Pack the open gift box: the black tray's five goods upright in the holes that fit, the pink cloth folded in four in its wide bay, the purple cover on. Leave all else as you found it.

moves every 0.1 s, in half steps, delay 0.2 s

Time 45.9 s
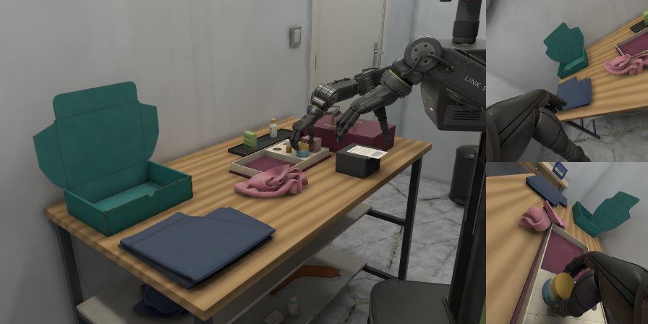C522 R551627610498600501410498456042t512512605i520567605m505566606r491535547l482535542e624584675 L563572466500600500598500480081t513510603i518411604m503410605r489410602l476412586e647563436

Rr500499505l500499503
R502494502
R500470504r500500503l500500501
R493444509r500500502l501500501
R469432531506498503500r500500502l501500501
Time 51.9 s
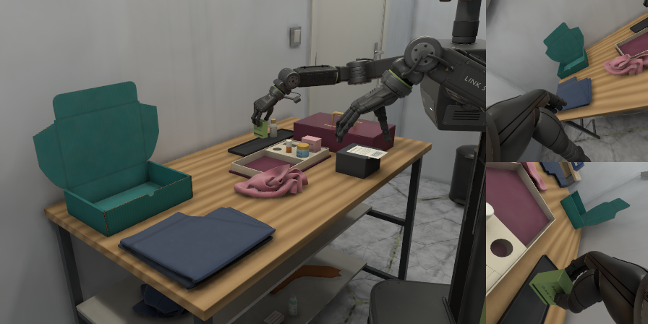C522 R517615648476592530422500438021t513522604i520555605m505555605r492533549l482533544e615573673 L563572466500600500598500480081t513510603i518411604m503410605r489410602l476412586e648563436

R608516467498480498500e570496540
R579528476498486498500r499501499l500501499e550498525
R548532485498490498500
R523524492
hold
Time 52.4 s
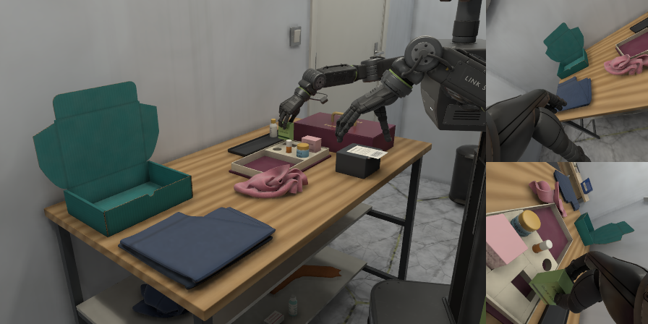C522 R540617641472592526432500427021t513522604i520555605m505555605r492535547l482535543e632573683 L563572467500600500598500480081t513510603i518411604m503410605r489410602l476412586e647562436

R506504499
R504500500
hold
hold
R504502500498500502500
R504504500498498504500
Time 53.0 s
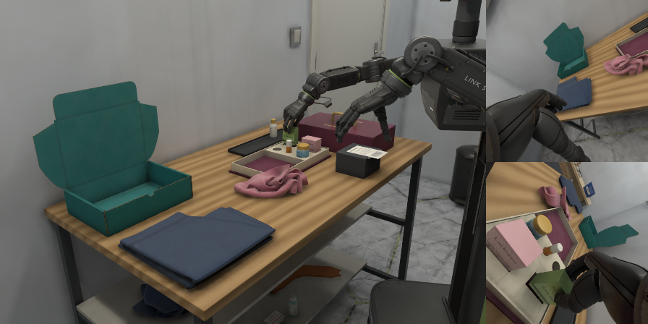C522 R543620640472593525434500425021t513522604i520555605m505555605r491535547l482535542e634574684 L563572467500600500598500480081t513510603i518411604m503410605r489410602l476412586e647562436

R504504500
R504502500
R504504500
R502506500
R502510500
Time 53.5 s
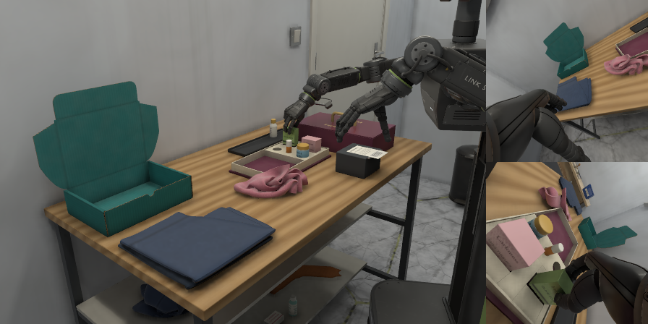C522 R543621640470593523434498424021t513522604i520555605m505555605r491535547l482535542e634574684 L563572467500600500598500480081t513510603i518411604m503410605r489410602l476412586e647562436

R502512500
R502518500
R502522500
R502522500
R502520500
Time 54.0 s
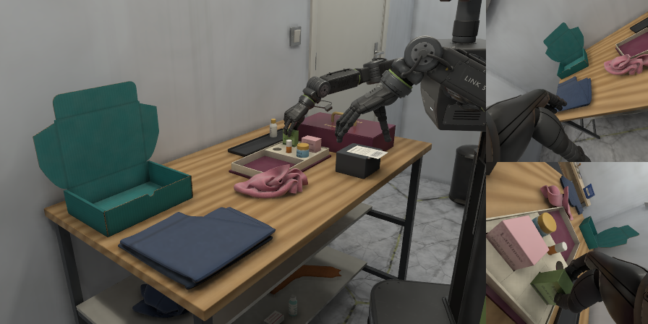C522 R543624640470593523434498424021t513522604i520555605m505555605r491535547l482535542e634575684 L563572467500600500598500480081t513510603i518411604m503410605r489410602l476412586e647562436

R502514500
R502510500
hold
hold
hold
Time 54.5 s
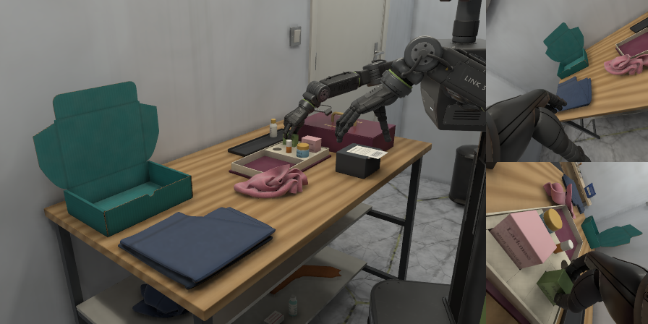C522 R543628640470593523434498425021t513522604i520555605m505555605r491535547l482535542e634577683 L563572467500600500598500480081t513510603i518411604m503410605r489410602l476412586e647562436

Rt500509498i499495499m500496499
Rt501500500i500499500m500499500
Rt500499500i500501500m500501500
Rt500499500i500502500m500502500
Rt500499500i500502500m500502500
Rt500497500i500503500m500503500
Rt500493500i500507500m500507500r500500502l500499503
Rt500495500r500499503
Rr500499506l501498505
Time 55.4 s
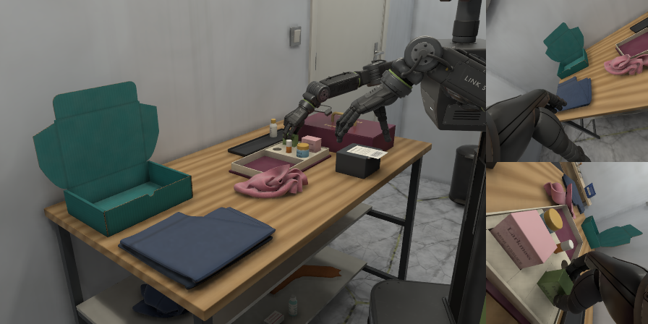C522 R543628640470593523434498425027t513519605i520558606m505558606r491535547l482535542e634577683 L563572467500600500598500480081t513510603i518411604m503410605r489410602l476412586e647562436

Rl500500503
Rl500500502
Rr500500502l500500501
R502486502l500500501
R502460502r500500502l500500501
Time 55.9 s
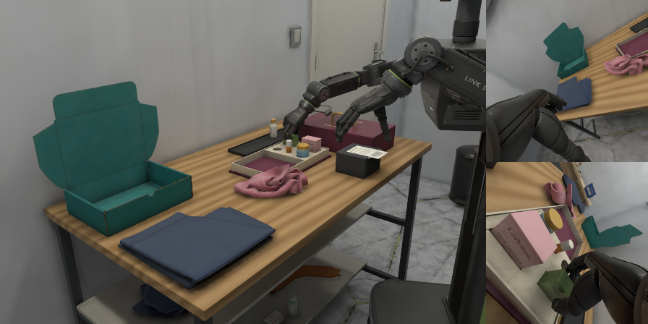C522 R543628640470593523434498425038t513514604i520565606m505565606r491534553l481534548e634577683 L563572467500600500598500480081t513510603i518411604m503410605r489410602l476412586e647562436

R501430506498502500500
R498404516494508495500l501500501
R493410531489514491500
R487436551482522484500
R481468564478528482500l500499501
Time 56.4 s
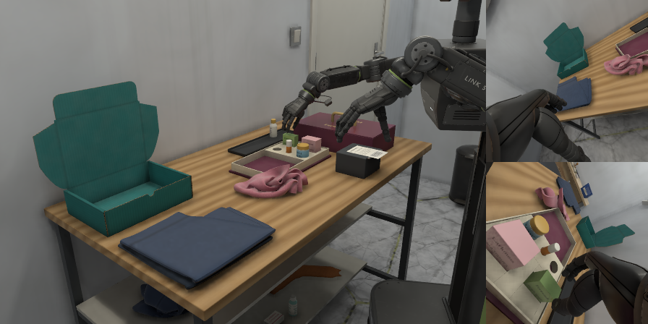C522 R542616641472593523433497426038t513514604i520565606m505565606r491534555l482534549e635573684 L563572467500600500598500480081t513510603i518411604m503410605r489410602l476412586e647562436

R478488572476532479500
R478496576476534479500
R478498578476536479500
R477498582478538484500
R475498586481540486500
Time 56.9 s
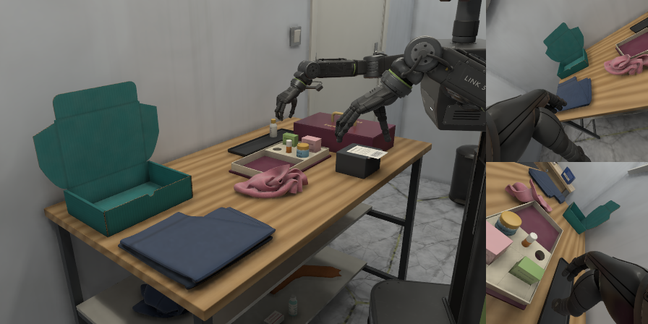C522 R539611655489599511418497442038t513514604i520565606m505565606r491534556l482533550e633570684 L563572467500600500598500480081t513510603i518411604m503410605r489410602l476412586e647562436

R474498592487542491500e481490494
R474498594491544493500
R476500596496544496500
R476502596498546498500
R479506586500540500500
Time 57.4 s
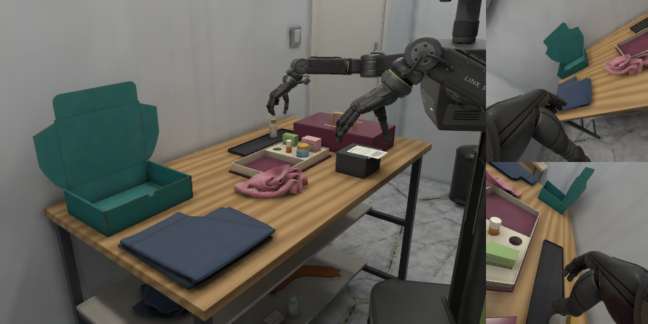C522 R533611672500600500405500469038t513514604i520565606m505565606r491534556l482533550e629569683 L563572467500600500598500480081t513510603i518411604m503410605r489410602l476412586e647563436

R483512569502532502500
R489514545502522502500
R495510526
R499506512502506500500
hold
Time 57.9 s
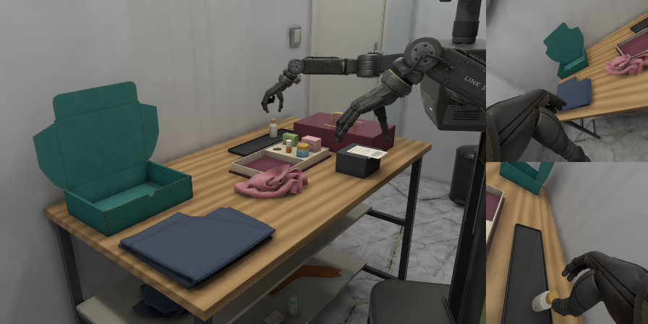C522 R529613687500600499400500492038t513514604i520565606m505565606r491534556l482533550e626569681 L563572467500600500598500480081t513510603i518411604m503410605r489410602l476412586e647563436

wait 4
R502498498
hold
hold
hold
R504524502
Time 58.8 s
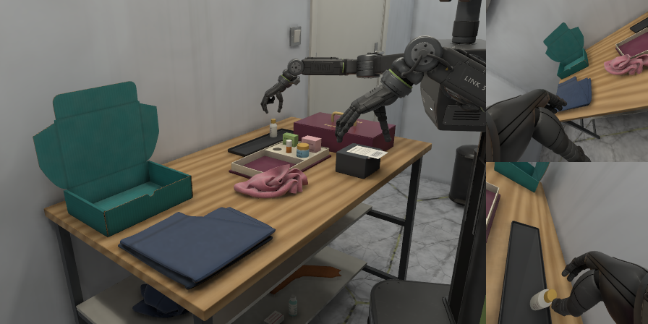C522 R529613688500600500400500494038t513514604i520565606m505565606r491534556l482533550e625569681 L563572467500600500598500480081t513510603i518411604m503410605r489410602l476412586e647563436

R508548505
R508564505
R506558503
R504538500502500502500
hold
R502504500
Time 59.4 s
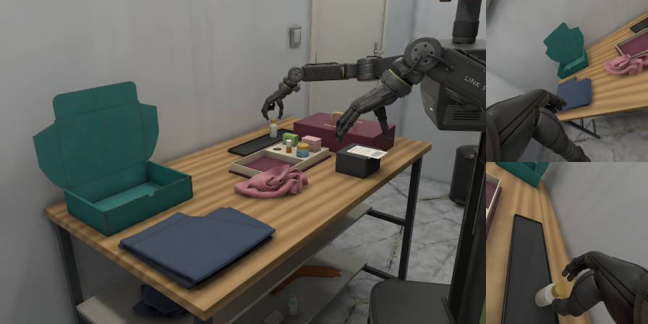C522 R529622689500600500400500494038t513514604i520565606m505565606r491534556l482533550e626572680 L563572467500600500598500480081t513510603i518411604m503410605r489410602l476412586e647563436

R502500500
hold
hold
Rt500505500i500494500m500494500
hold
Rt500505500i500494500m500494500
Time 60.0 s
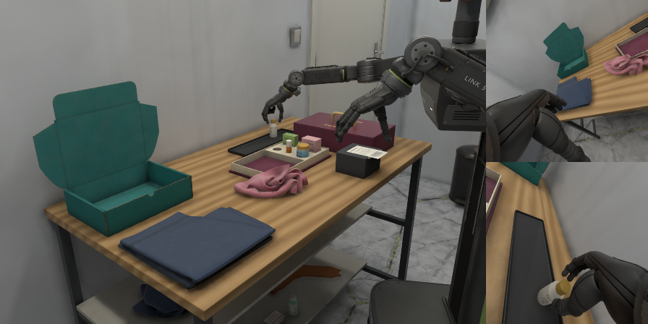C522 R529625689499600501400499494038t513514604i520564606m505564606r491534556l482533550e626574680 L563572467500600500598500480081t513510603i518411604m503410605r489410602l476412586e647563436

Rt500504500i500493500m500494500
Rt500504500i500493500m500494500
Rt500504500i500493500m500494500
Rt500505500i500493500m500494500
Rt499505500i500493500m500494500
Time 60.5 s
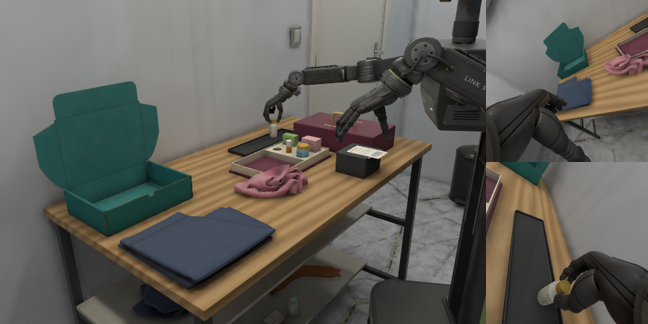C522 R529624689499600501400499494020t513521605i520553606m505554606r491534556l482533550e626574680 L563572467500600500598500480081t513510603i518411604m503410605r489410602l476412586e647563436

Rt500503499i499497499m500498499
Rt501511497i498495497m500496497r500500498l501500498
Rt502518494i498493496m499493495
Rt502519494i498491497m499492496r500500497l501500498
Ri498490497m500491497l501500498
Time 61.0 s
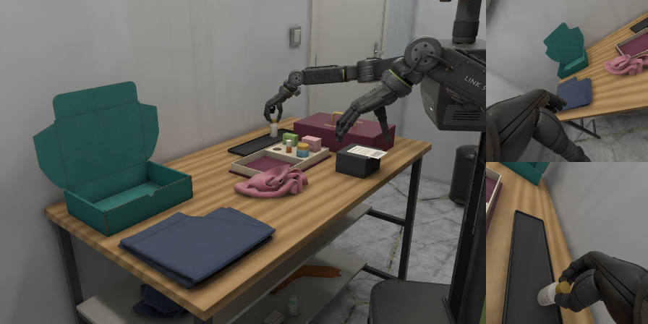C522 R529625689499600501400499494014t513523605i520549606m505551605r491534555l482533549e626574680 L563572467500600500598500480081t513510603i518411604m503410605r489410602l476412586e647563436

Rr500500498
R502482500m500491496r500500498l500500498
R502454500r500500498l500500498
R502422500e501464510
R502398498r500500498l500501498
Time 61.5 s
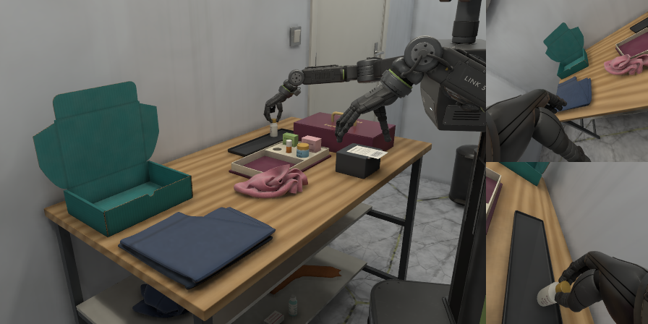C522 R529623689499600501400499494013t513524604i520549606m506550605r492534551l482533546e626573680 L563572467500600500598500480081t513510603i518411604m503410605r489410602l476412586e647563436

R502392482498500498500
R503400456
R501424420t501518494r500501498l500501499
R500454389
R500480367
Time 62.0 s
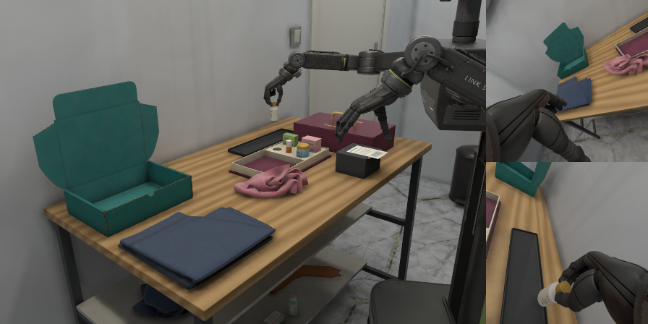C522 R529604685500600500400500494013t513524604i520549606m505550605r492534549l482534544e626566682 L563572467500600500598500480081t513510603i518411604m503410605r489410602l476412586e648562436

R501492357
R501498355e472502483
R501498355e466502478
R501502355e457502471
R501508359e455508467
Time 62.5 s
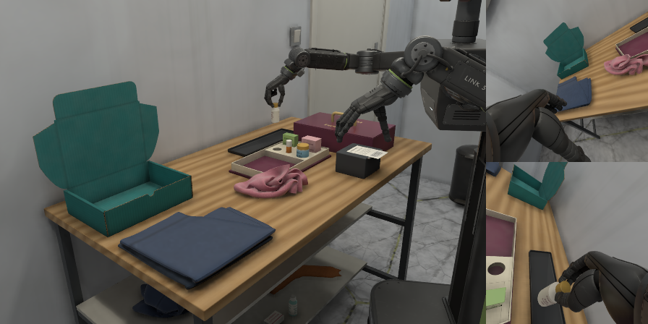C522 R529600657500600500400500494013t513524604i520549606m505550605r492535548l482535543e624565681 L563572467500600500598500480081t513510603i518411604m503410605r489410602l476412586e647562436

R501526375
R502552402
R503570436
R504576466
R503562486
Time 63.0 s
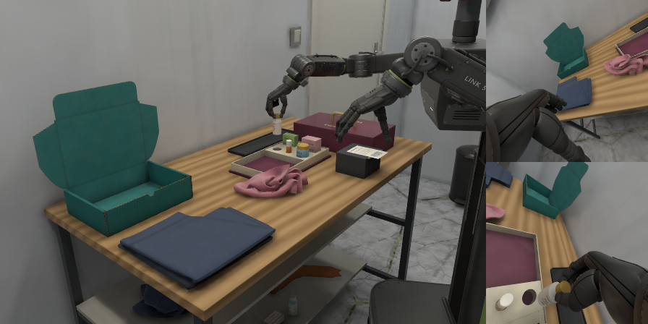C522 R529606631500600500400500494013t513524604i520549606m505550605r492535548l482535543e616567674 L563572466500600500598500480081t513510603i518411604m503410605r489410602l476412586e648562436

R502540496
R502518500
hold
hold
hold
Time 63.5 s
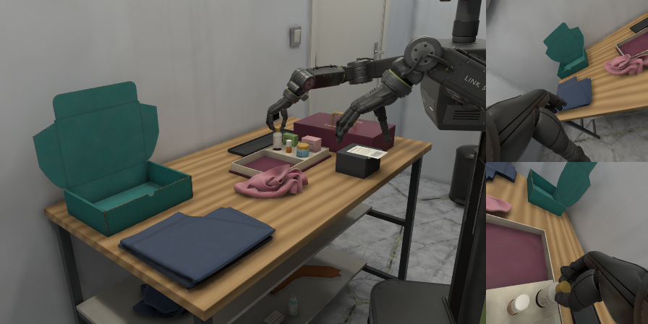C522 R529616628500600500400500494013t513524604i520549606m505550605r492535548l482535543e615573672 L563572467500600500598500480081t513510603i518411604m503410605r489410602l476412586e648562436

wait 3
R502498502
hold
hold
R502502502
R502506504500500502500
R504510502
R504512502
R502512502
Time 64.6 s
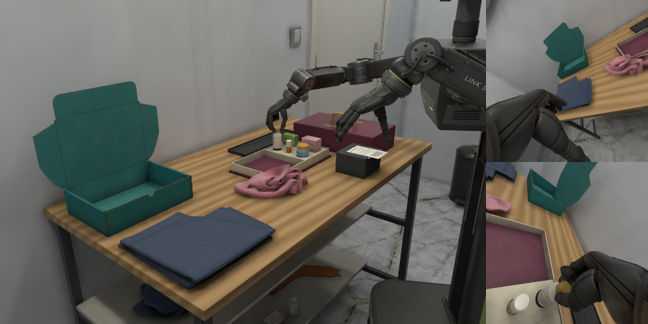C522 R529616628500600500400500494013t513524604i520549606m505550605r492535548l482535543e615573672 L563572466500600500598500480081t513510603i518411604m503410605r489410602l476412586e648562436

R502514502
R502518500
R502522500
R502522500
R502520502
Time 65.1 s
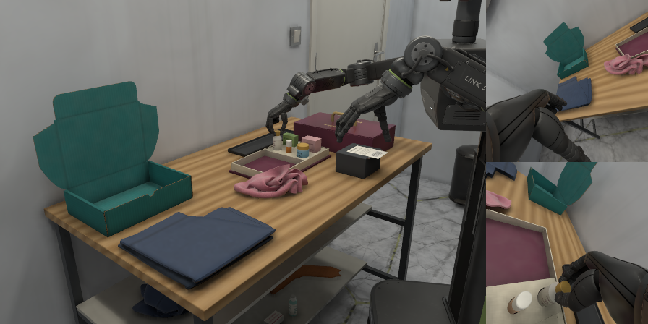C522 R529620628500600500400500494013t513524604i520549606m505550605r492535548l482535543e615575672 L563572466500600500598500480081t513510603i518411604m503410605r489410602l476412586e648562436

R502516500
R502510500
hold
hold
hold
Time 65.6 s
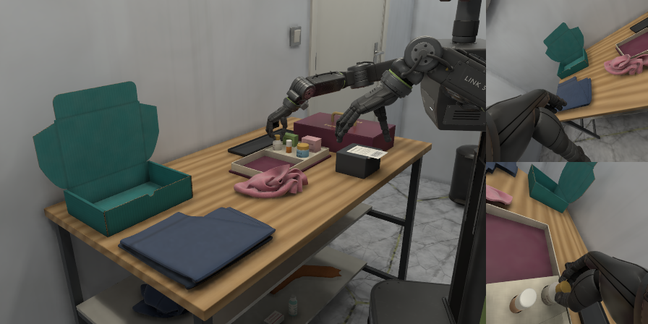C522 R529624628500600500400500494013t513524604i520549606m505550605r492535548l482535543e616576671 L563572467500600500598500480081t513510603i518411604m503410605r489410602l476412586e648562436

Rt500509497i499495498m500496498r500501500
Rt500499500i500499500m500499500r500500499
Ri500501500m500501500r500499500
Rt500499500i500502500m500502500r500499500
Rt500499500i500503500m500502500
Rt500498500i500503500m500503500
R504500502t500493500i500510500m500509500r500500502l500500501
Rt500495500m500508500r500501504l500499504
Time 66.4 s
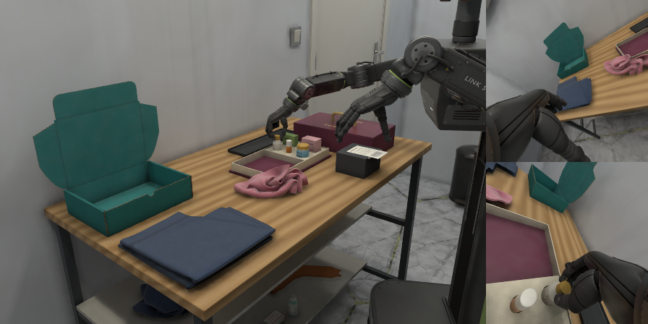C522 R529624628500600500400500494019t513521604i520552606m505553606r492534548l482535543e616577671 L563572466500600500598500480081t513510603i518411604m503410605r489410602l476412586e648562436

Rt500499500r500500504
Rl500499502
R502484500i500500499r500500502l500500501
R500460498500498500500r500500502l500500501e494478503
R496434485500490500500e486466501
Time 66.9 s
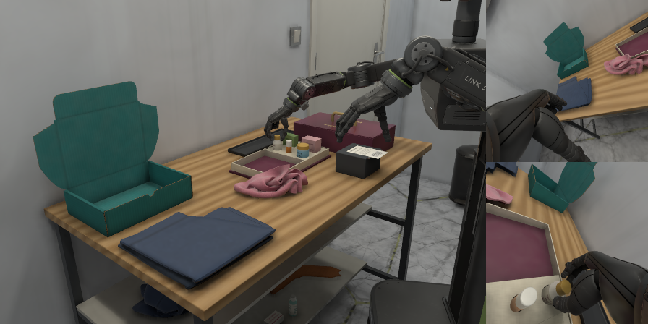C522 R529624629500600500400500494031t513517604i520561606m506561606r492534552l482533547e616577672 L563572466500600500598500480081t513510603i518411604m503410605r489410602l476412586e648562436

R488418464500478500500r500500503l501499503
R482418444500466500500
R477428431500458500500
R476440425498456502500
R476446425495454506500
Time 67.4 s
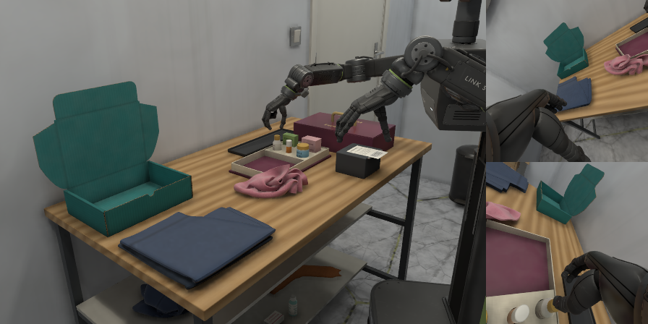C522 R526610622500600500402500481030t513518604i520561605m506561606r492534556l482533550e612571671 L563572467500600500598500480081t513510603i518411604m503410605r489410602l476412586e647563436

R476448425495454510500
R478452427493454511500
R477452429490456515500
R477454429490456515500
R481458436490460515500
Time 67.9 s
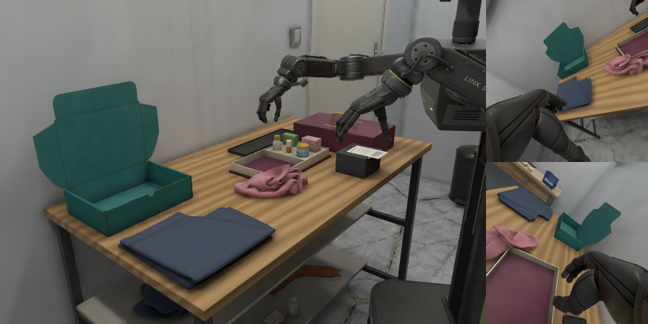C522 R521599606496600497414495450030t513518604i520561605m506561606r492534556l482532550e604567663 L563572466500600500598500480081t513510603i518411604m503410605r489410602l476412586e647563436

R484464446491466513500
R490474463493476511500
R494484481
hold
hold
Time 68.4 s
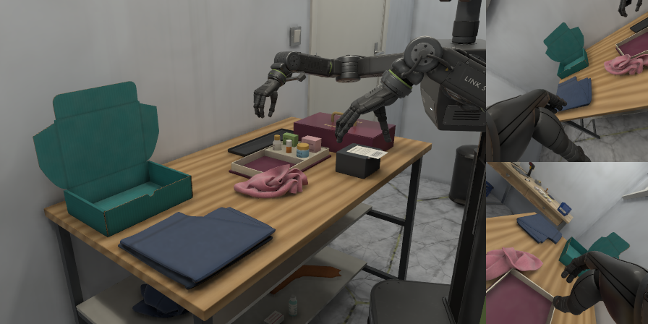C522 R516592594488599489430484431030t513518604i520561605m506561606r492534556l482532550e599567655 L563572466500600500598500480081t513510603i518411604m503410605r489410602l476412586e647563436

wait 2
B499502499
B498508495
B496516489
B493525484
R503498494500500500500 B491533479
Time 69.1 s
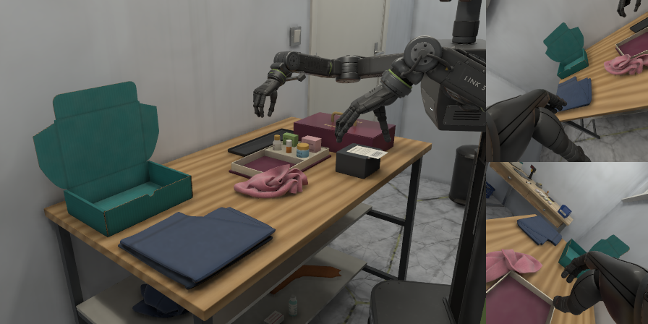C522 R516592594488599488430483431030t513518604i520561605m506561606r492534556l482532550e599567654 L563572466500600500598500480081t513510603i518411604m503410605r489410602l476412586e647563435

B489541474
B488547470
B486553466
B486558463
B485562460
